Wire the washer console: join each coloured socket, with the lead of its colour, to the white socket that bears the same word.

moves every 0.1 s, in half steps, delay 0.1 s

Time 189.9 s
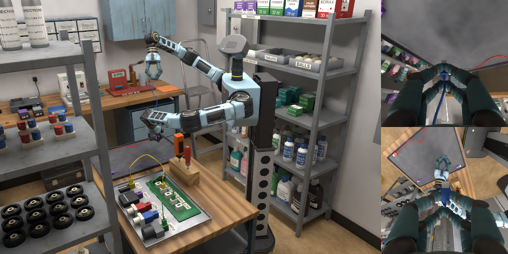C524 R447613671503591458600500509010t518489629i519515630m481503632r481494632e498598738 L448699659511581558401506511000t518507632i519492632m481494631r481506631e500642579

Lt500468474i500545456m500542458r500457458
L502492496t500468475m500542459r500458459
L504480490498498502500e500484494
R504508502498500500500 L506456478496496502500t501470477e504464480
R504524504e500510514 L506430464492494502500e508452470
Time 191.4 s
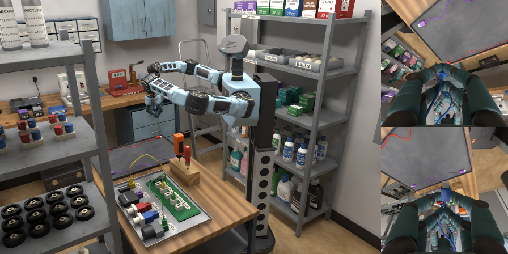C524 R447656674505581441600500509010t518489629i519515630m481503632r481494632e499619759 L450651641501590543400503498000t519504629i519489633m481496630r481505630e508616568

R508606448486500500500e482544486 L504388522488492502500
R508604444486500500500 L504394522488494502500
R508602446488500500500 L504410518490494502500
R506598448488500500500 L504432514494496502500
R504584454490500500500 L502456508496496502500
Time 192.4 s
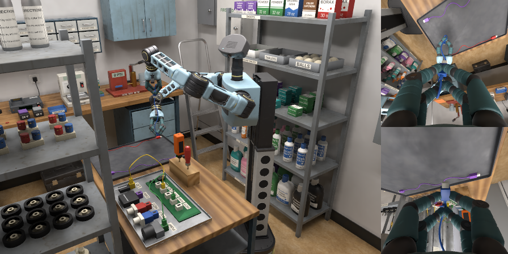C524 R449691656506571429600500509010t518489629i519515630m481503632r481494632e494638753 L450624646497594534400500491000t519504629i519489633m481496630r481505630e507600583

hold
R502486500502500500500 L504510496504500500500t499476483i500545461m500538466r500462466
R502470500504500500500 L504524490506500500500t499495495i500524483m500516487r500483487
R502446502506500502500 L504546482512500502500t499519502i500492497m500485500r500515500
R502428502508500502500 L506564474516500502500t500527502i500478498m500473501r500527501
R502412502508500502500 L506580468520500502500t500528502i500472501m500474502e512550426
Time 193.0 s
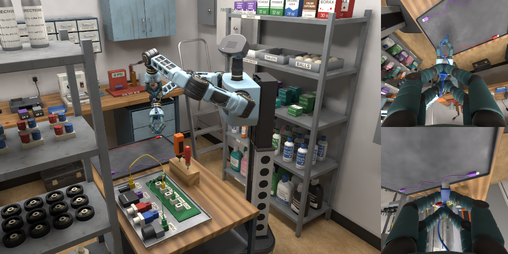C524 R449687657506572431600500509010t518489629i519515630m481503632r481494632e494635753 L450628645496593537400500491000t518509629i519492630m481494629r481506629e508603578

R504404502510498500500 L506588466522500502500t500515501i500480501e516556426
R504400502510498500500 L506592464524500502500t500504500i500492500e518562430
R502400504510500500500 L506594466524500502500e520566436
R502400504510500500500 L506594466524500502500e524564442
R502400504510500500500e500448480 L504594466524500502500
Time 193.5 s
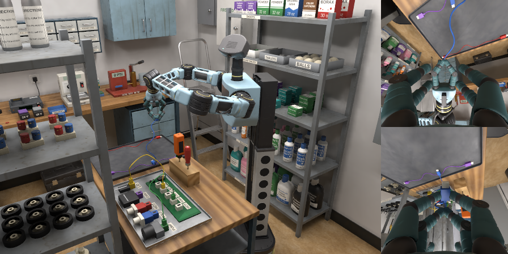C524 R449668657506576436600500509010t518489629i519515630m481503632r481494632e494625753 L450646639495586551400500491050t518533631i519467631m481469631r481531631e512616562

R502402504510500500500e502448478 L504594466524500502500
R502400504508500502500e502450476 L506594466524500502500
R502402504508500502500e502454474 L506590468522500502500
R502400504510500500500 L506580472520500502500
R504400506510498500500 L504562478514500500500
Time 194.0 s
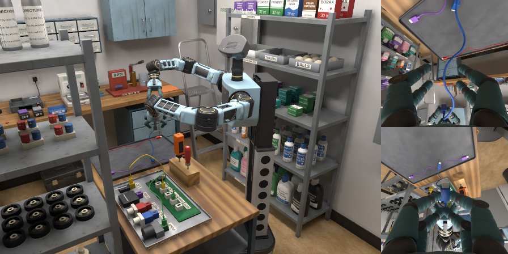C524 R449644658505581442600500508010t518489629i519515630m481503632r481494632e495613749 L451669631493574567400500491049t518532631i519467631m481468631r481531631e519630551

R504402508510498500500 L504544486510500500500
R502406514510500502500 L502524492
R500414524512500502500
R500426540516500502500
R500438550516500502500
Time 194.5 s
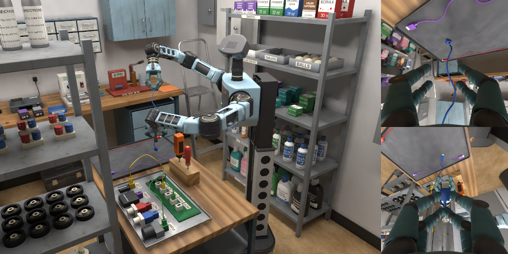C524 R448623661505586449600500509010t518489629i519515630m481503632r481494632e496603741 L451678628493568573400500491049t518532631i519467631m481468631r481531631e521636549

R500454548514500502500
R500470538512500500500
R500486522
R502494510
R502498504
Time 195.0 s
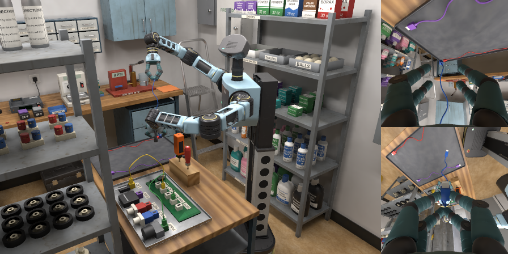C524 R448613670504590457600500509010t518489629i519515630m481503632r481494632e498598738 L451678628493568573400500491049t518532631i519467631m481468631r481531631e521636549

hold
hold
hold
hold
L504504512
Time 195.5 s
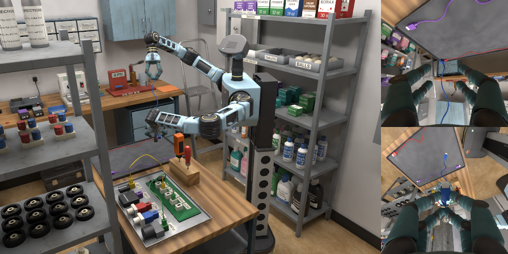C524 R448613670504591458600500509010t518489629i519515630m481503632r481494632e498598738 L451678628493568573400500491049t518532631i519467631m481468631r481531631e521636549

L504510526
L504518542
L502524554
L500524558
L500524556
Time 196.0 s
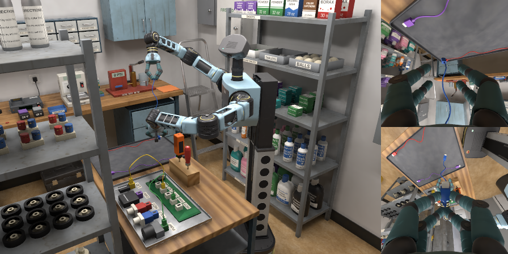C524 R448613670504591458600500509010t518489629i519515630m481503632r481494632e498598738 L452681632493568573400500491049t518532631i519467631m481468631r481531631e518637551

L500518544
L500512532
hold
L502502508
L502500502
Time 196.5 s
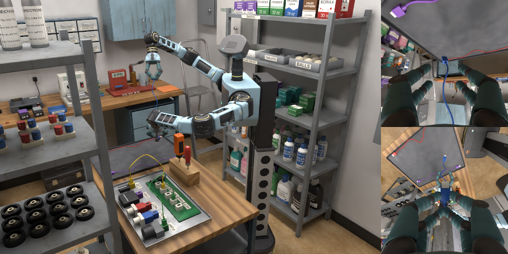C524 R448613670504591458600500509010t518489629i519515630m481503632r481494632e498598738 L451685643494569573400500491049t518532631i519467631m481468631r481531631e514638555

hold
hold
hold
hold
hold
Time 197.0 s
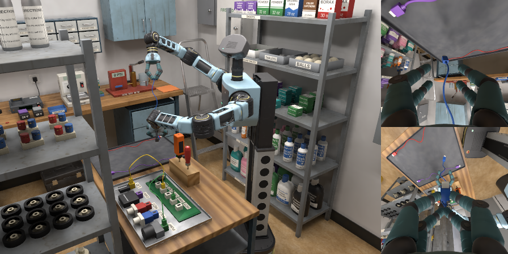C524 R448613670504591458600500509010t518489629i519515630m481503632r481494632e498598738 L451685643493568573400500491049t518532631i519467631m481468631r481531631e514638556

hold
hold
R504488500500502502500 L498492504504504498500t500496500i500504500m500504500r500497500
R506474500500506502500 L494482508508510496500t500491498i500513497m500513497r500486497
R508452500500512500500 L488470514512520492500t500496500i500504500m500503500r500497500
R512436502500516500500 L484460518516526490500t500488497i500519495m500519495r500481495
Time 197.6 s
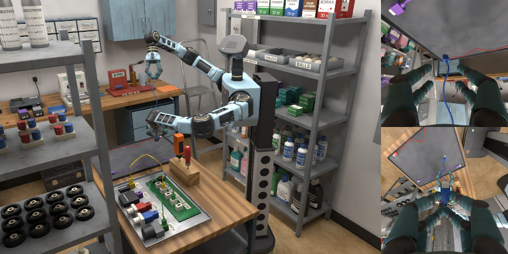C524 R448611670503591458600500508010t518489629i519515630m481503632r481494632e498597737 L450684644496567574400501493042t518529631i519471631m481472631r481528631e513639557

R512424502500520500500 L482456522518530488500t500502501i500497501m500496501r500504501
R512424502500520500500 L484458526520530488500
R512438500500516500500 L490470530520528490500
R510456500500510500500 L496486532518526490500m500495501
R508476500 L502498528514520492500
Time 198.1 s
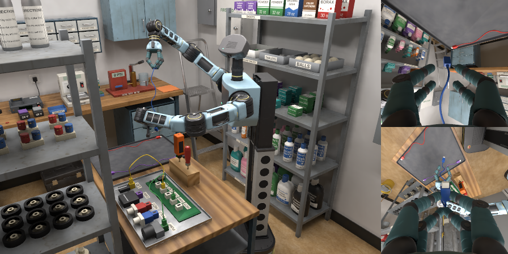C524 R449596671498591458600500494010t518489629i519515630m481503632r481494632e501590731 L447676649518556581402509516037t518527631i519474630m481474631r481526631e505642569

L504504522508512496500
L504504512504506498500
R504498500
hold
hold
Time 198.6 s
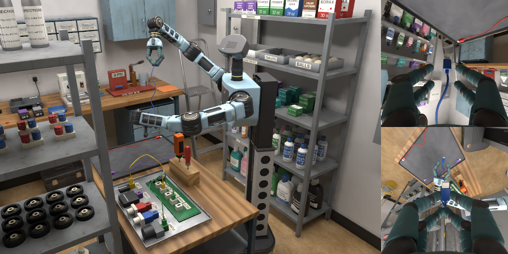C524 R450593671497591458600500492010t518489629i519515630m481503632r481494632e502589729 L447676653529549582404512527039t518528631i519472631m481472631r481528631e501644577

hold
hold
L504500508496504504500t500495500i500504500m500505500r500495500
L504504514494508508500
L506504522494510512500t500499500i500501500m500501500r500499500
